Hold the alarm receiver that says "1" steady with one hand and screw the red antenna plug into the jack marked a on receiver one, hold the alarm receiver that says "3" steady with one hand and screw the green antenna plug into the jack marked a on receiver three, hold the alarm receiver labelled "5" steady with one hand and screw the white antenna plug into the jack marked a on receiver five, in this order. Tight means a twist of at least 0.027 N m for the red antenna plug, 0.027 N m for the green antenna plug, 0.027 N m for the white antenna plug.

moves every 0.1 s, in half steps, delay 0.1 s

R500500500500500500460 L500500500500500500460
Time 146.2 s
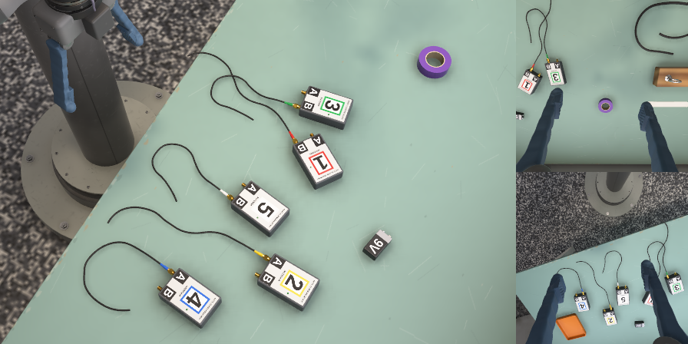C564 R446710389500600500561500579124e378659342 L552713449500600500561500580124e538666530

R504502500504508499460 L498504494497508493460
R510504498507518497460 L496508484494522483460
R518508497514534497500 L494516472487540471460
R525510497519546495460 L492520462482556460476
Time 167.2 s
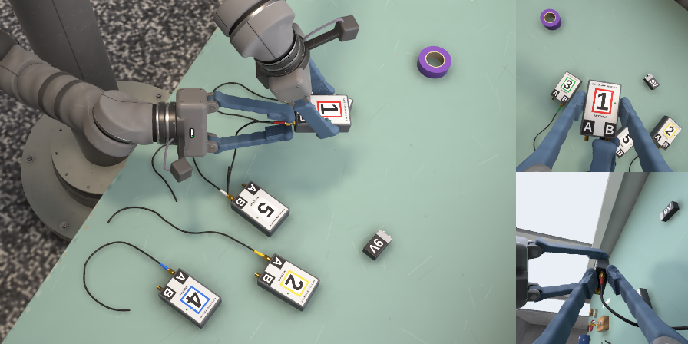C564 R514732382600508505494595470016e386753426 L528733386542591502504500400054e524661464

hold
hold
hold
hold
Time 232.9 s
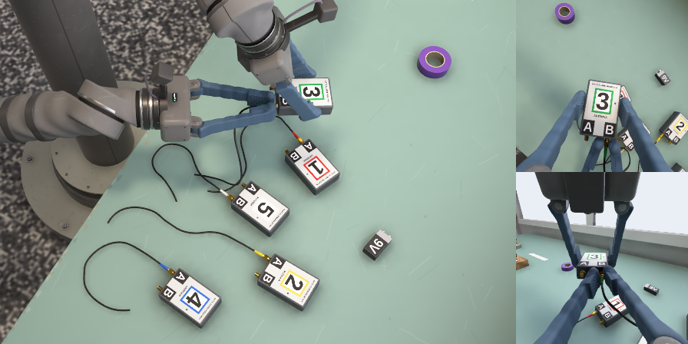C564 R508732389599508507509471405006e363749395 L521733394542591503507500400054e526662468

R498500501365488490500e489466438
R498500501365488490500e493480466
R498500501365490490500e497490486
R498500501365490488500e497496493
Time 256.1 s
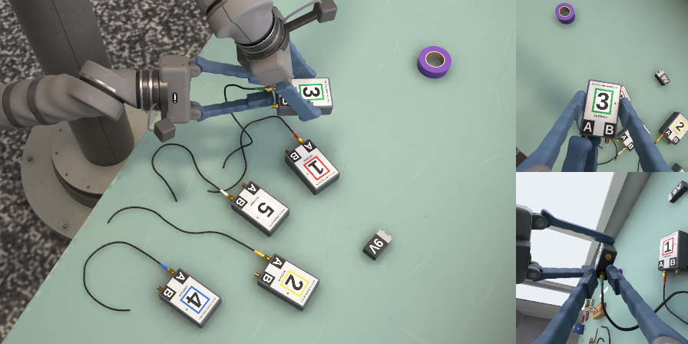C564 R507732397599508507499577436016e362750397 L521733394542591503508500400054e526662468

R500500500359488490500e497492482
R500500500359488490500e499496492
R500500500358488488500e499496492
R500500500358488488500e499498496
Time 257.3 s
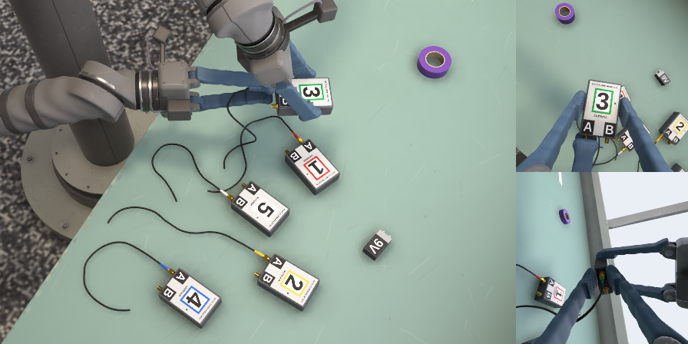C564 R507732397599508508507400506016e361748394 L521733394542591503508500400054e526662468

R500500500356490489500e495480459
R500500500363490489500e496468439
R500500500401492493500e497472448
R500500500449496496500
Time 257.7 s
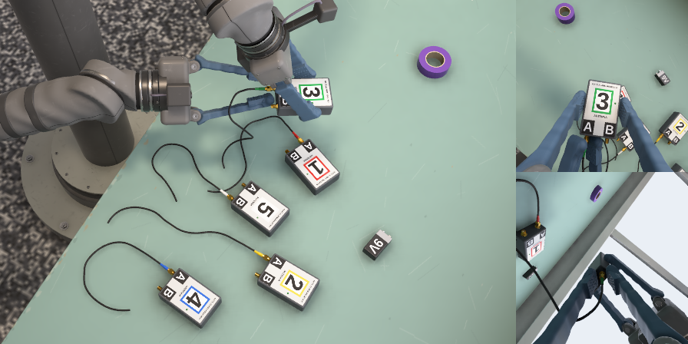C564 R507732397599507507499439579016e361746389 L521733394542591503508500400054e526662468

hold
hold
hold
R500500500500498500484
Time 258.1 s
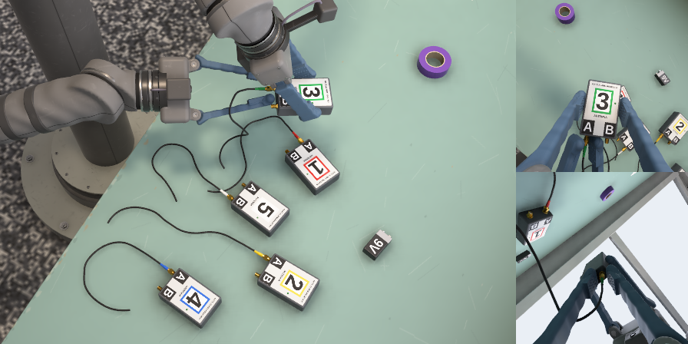C564 R507732397599508507498450586016e361744386 L521733394542591503508500400054e526662468

hold
R500500500500500500500
hold
hold
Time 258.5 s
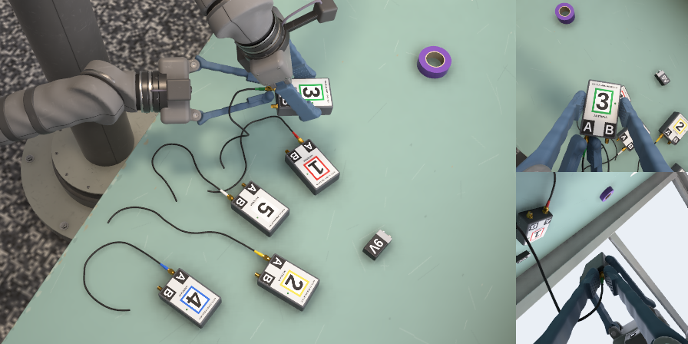C564 R507732397599508508497450587007e361744385 L521733394542591503507500400054e526662468

hold
R500500500503500501500
R500500500538502505500
R500500500586506507500
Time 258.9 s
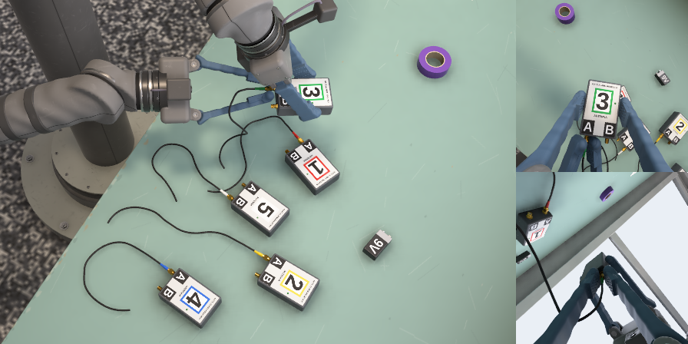C564 R507732397599508508497449586007e361744385 L521733394542591503508500400054e526662468

R498500501624510510500
R500500500637512511500
R500500500642512512500
R500500500641512510500
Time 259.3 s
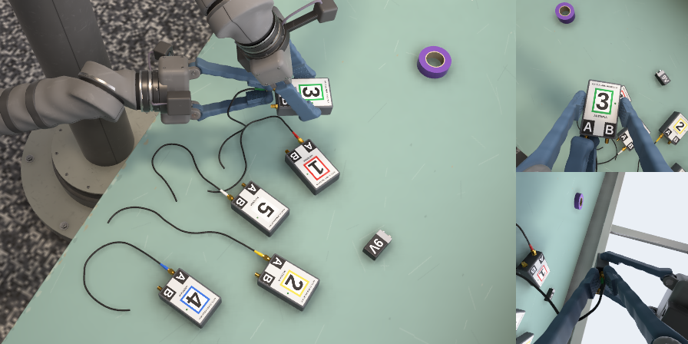C564 R507732397599508508506402520007e363751400 L521733394542591503508500400054e526662468

R500500500641512510500
R500500500639512511500e543526627
R500500500642512512500e550516629
R500500500642512512500e555506627
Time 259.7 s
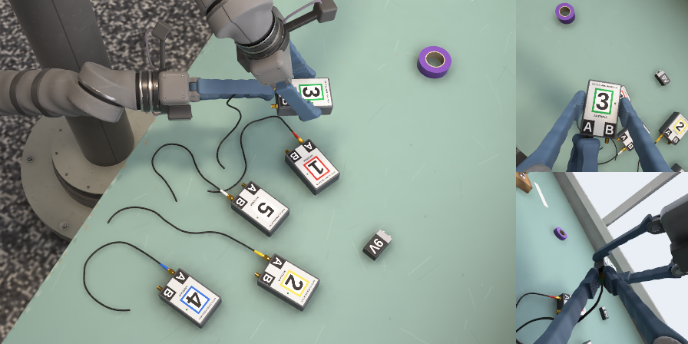C564 R507732397599508508511416447007e367755415 L521733394542591504508500400054e526662468

R500500500641512510500e556498611
R500502500641512510500e541494579
R500502500641512510500e520496540
R500500500642510512500e508498514
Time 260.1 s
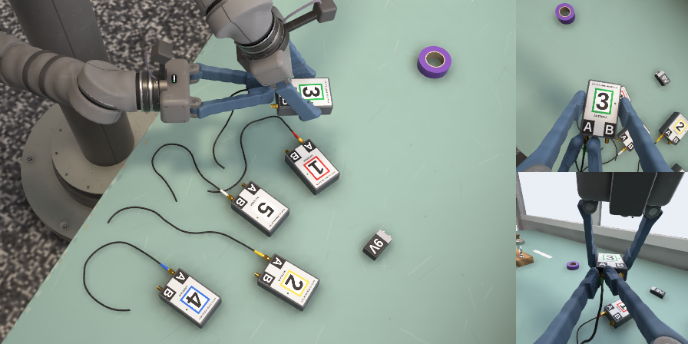C564 R507732397599508507508498400007e377755436 L521733394542590503508500400054e526662468

R498500501642510512500e500500500
R498500501642510512500e499500498
R500500500642512512500e496500495
R500500500642512512500e500500500
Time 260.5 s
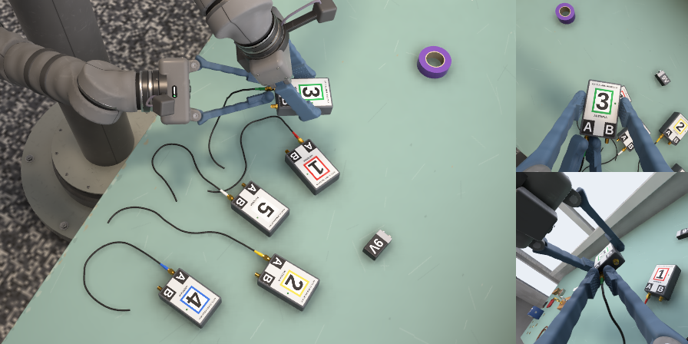C564 R507732397599508508500567426007e378755437 L521733394542591504508500400054e526662468

R500500500642510512500e499500498
R498500501642510512500e496500495
R498500501644510511500e497500497
R498500501644512511500e497500499
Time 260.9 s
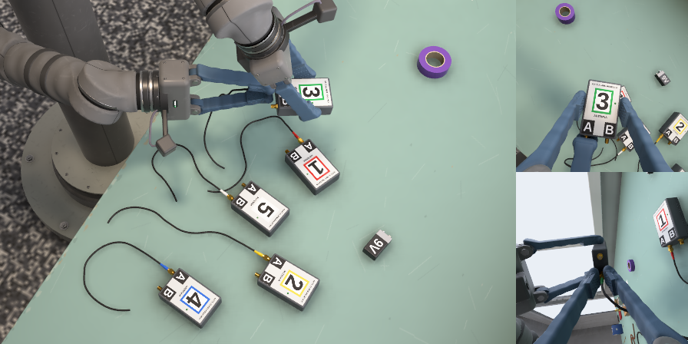C564 R507732397599508508491599514007e377755436 L521733394542591504508500400054e526662468

R500500500644512511500e500500500
R500500500639510511500e501500504
R500500500604508507500e501500504
R498500501557504504500
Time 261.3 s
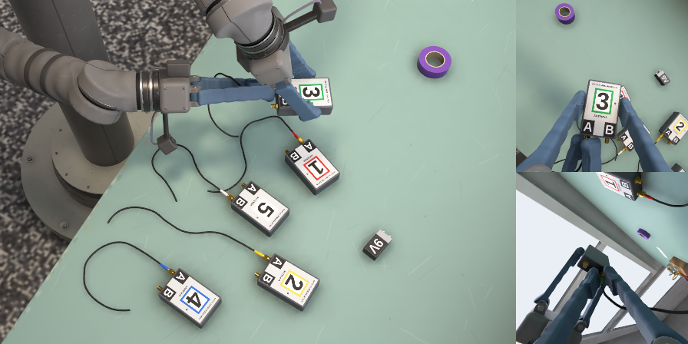C564 R507732397599508508489562578007e378755437 L521733394542591503508500400054e526662468

hold
hold
R500500500500500500500
hold
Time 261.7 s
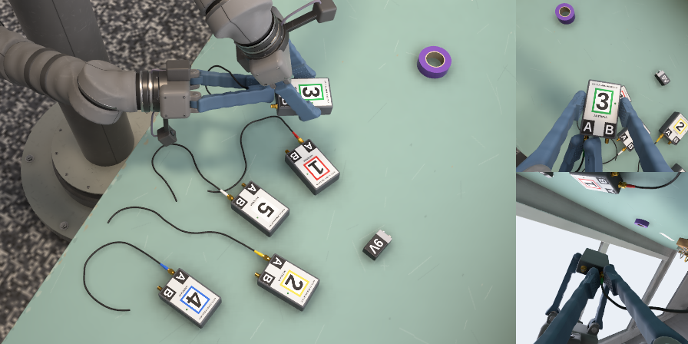C564 R507732397599508507490549586007e378755437 L521733394542591503508500400054e526662468

hold
R498500501500500500510
R498500501500500500509
hold
hold
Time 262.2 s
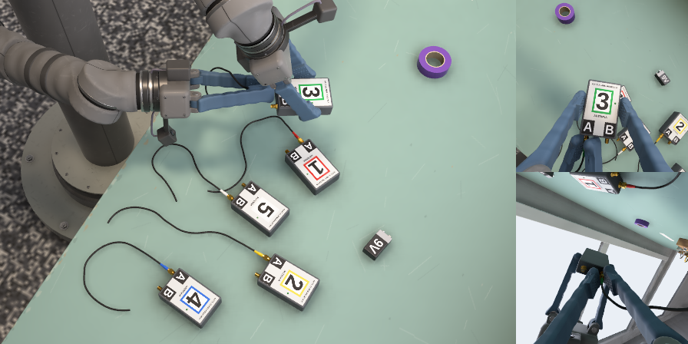C564 R507732397599508507490549586007e378755437 L521733394542591503508500400054e526662468

hold
hold
R500500500496500500500
R502500499461496498500
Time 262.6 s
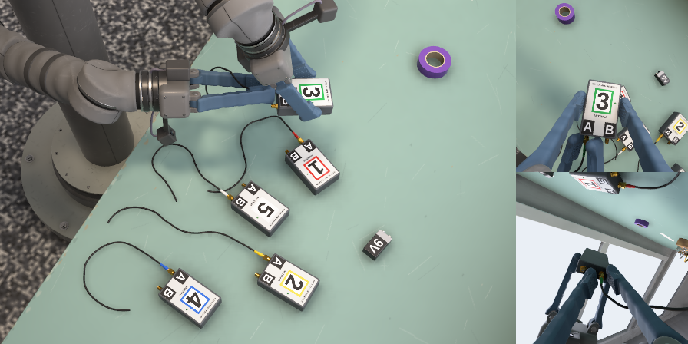C564 R507732397599508507490550586016e378755437 L521733394542591503508500400054e526662468

R502498499414492493500
R499500498378490489500
R498500501363490489500
R498500501358490488500
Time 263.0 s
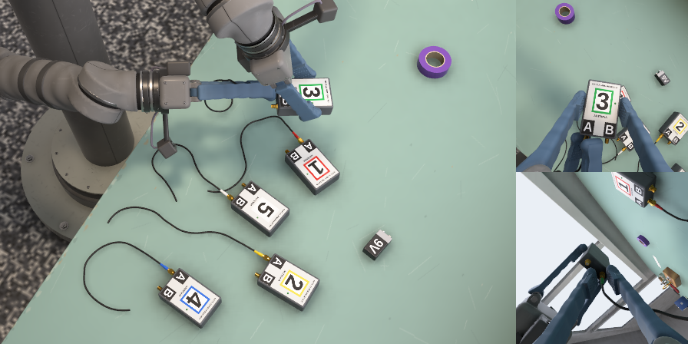C564 R507732397599508508489586550016e373756428 L521733394542591503508500400054e526662468

R500500500358488488500e454480374
R500500500358488488500e461470371
R500500500358488488500
R498500501360488487500e477468408
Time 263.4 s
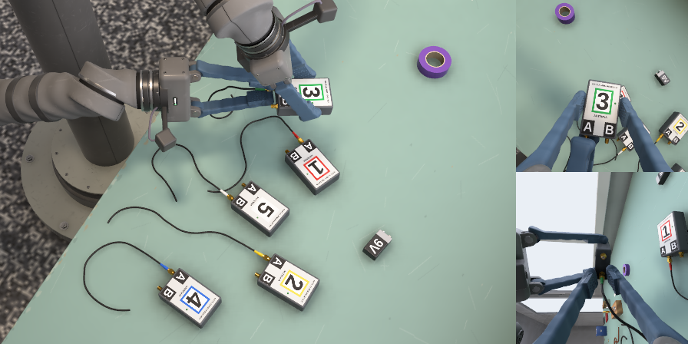C564 R507732397599508507495594466016e365753407 L521733394542591503508500400054e526662468

R497500499360488487500e487476439
R500500500359488490500e495488470
R500500500358488488500e500494489
R501500502359488490500e499500498
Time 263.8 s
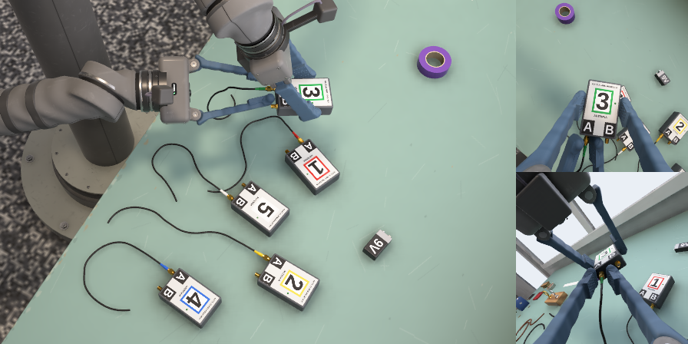C564 R507732397599508507504535406016e362749395 L521733394542591503508500400054e526662468

R500502500358488488500e499502503
R500500500358488488500e500498496
R500500500358488488500e498498494
R500500500356490489500e499498496
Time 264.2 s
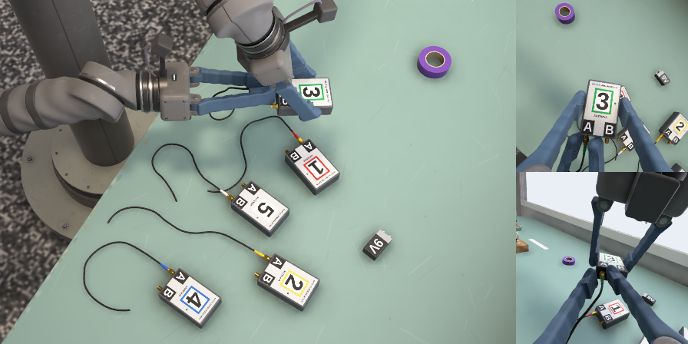C564 R507732397599508508511442419016e362748394 L521733394542591503508500400054e526662468

R500500500356490489500e501500502
R500500500358488488500e499498498
R500500500358488488500e500498496
R500500500358488488500e500498496
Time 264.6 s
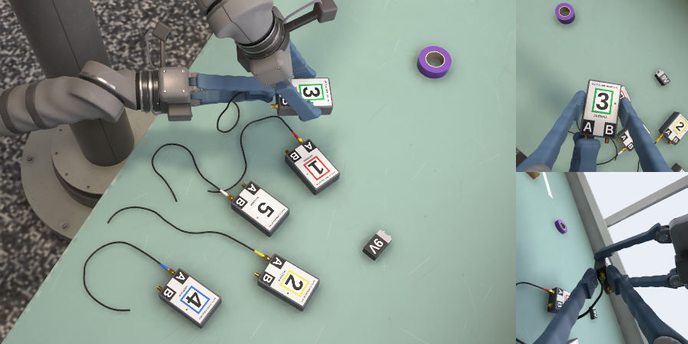C564 R507732397599508508509402482016e362749394 L521733394542591503508500400054e526662468

R500498500356490489500e500496494
R500498500356490489500e497484469
R500498500361490489500e496472444
R500500500396492493500e497472448
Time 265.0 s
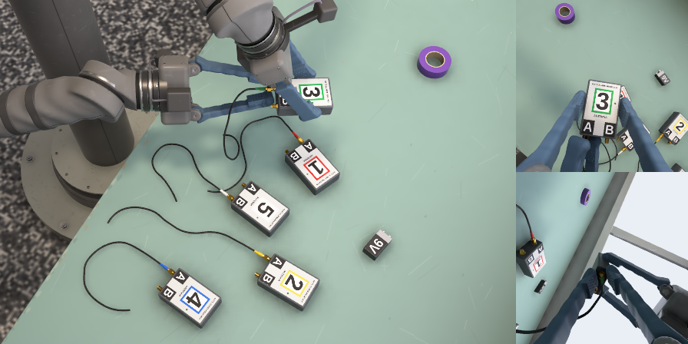C564 R507732397599508507501423564016e361748392 L521733394542591503508500400054e526662468

R500500500445494496500e499482468
Re499494487
hold
R500500500500500500500
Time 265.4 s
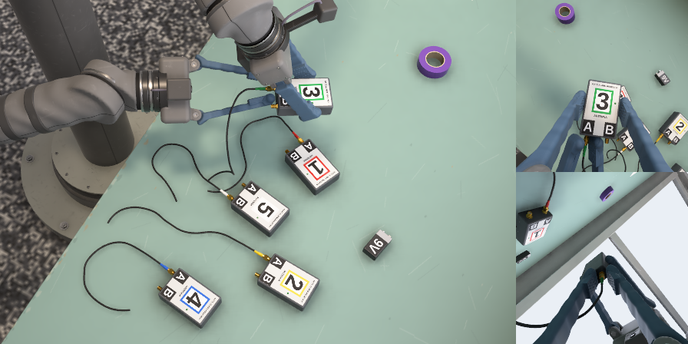C564 R507732397599508508497450587016e361744386 L521733394542591503508500400054e526662468

hold
hold
hold
R500500500500500500484
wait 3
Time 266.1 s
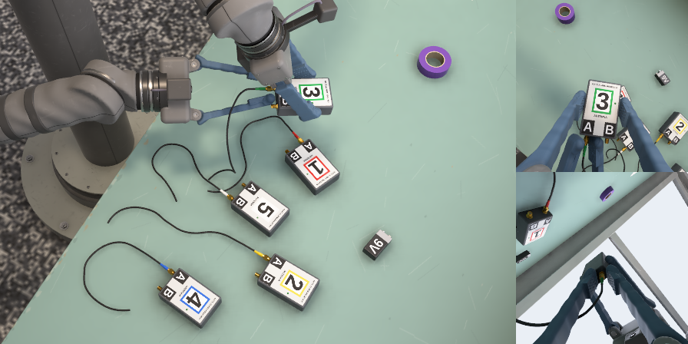C564 R507732397599508508497450587016e361744386 L521733394542591503508500400054e526662468

hold
hold
R500500500518502502500
R498500501562506506500
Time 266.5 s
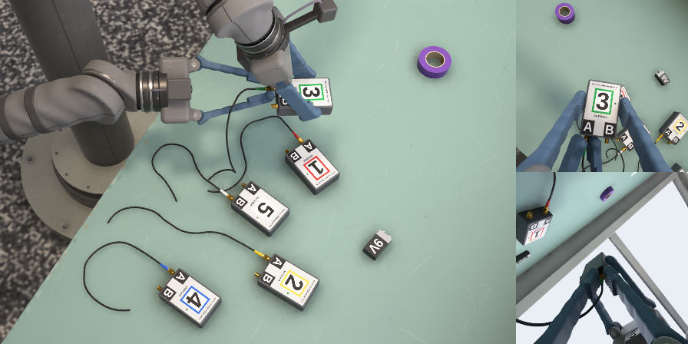C564 R507732397599508508497450587007e361744386 L521733394542591503508500400054e526662468

R498500501606508508500
R500500500633510511500
R500500500641512510500
R500500500642512512500
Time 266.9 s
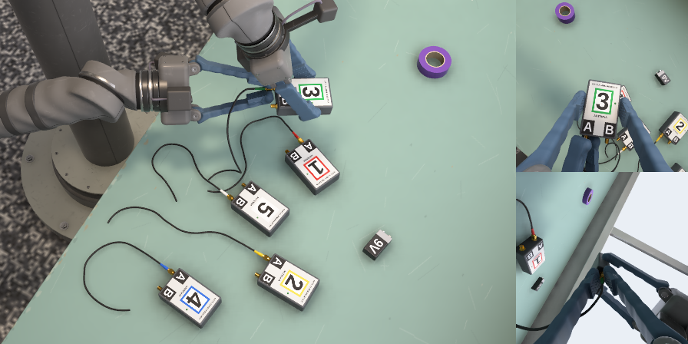C564 R507732397599508508504409541007e363750399 L521733394542591503508500400054e526662468

R498500501642512512500
R500500500641510510500
R500502500641512510500
R500500500641512510500e553510625
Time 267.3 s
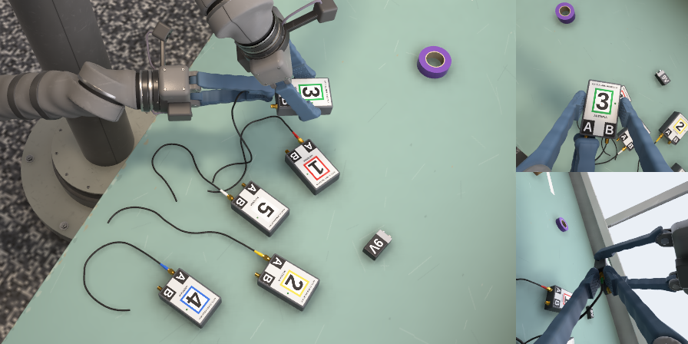C564 R507732397599508508510406466007e367755414 L521733394542591504508500400054e526662468

R500500500642512512500e559500625
R500500500642512512500e549494595
R500500500642512512500e529494553
R500502500639512511500e508498516
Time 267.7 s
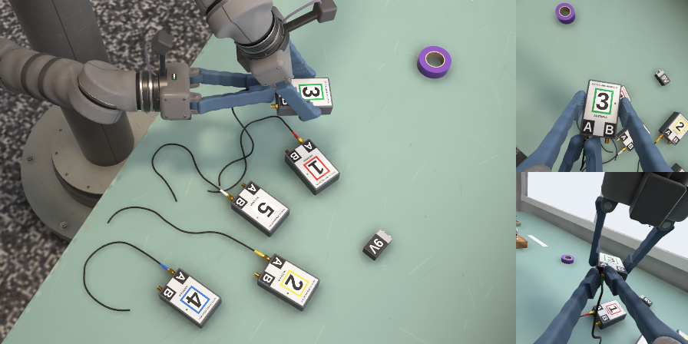C564 R507732397599508508509477403007e377755436 L521733394542591503508500400054e526662468

R498500501641510510500e501500504
R498500501642510512500e497500497
R498500501642510512500e499500498
R500500500642512512500e497500497
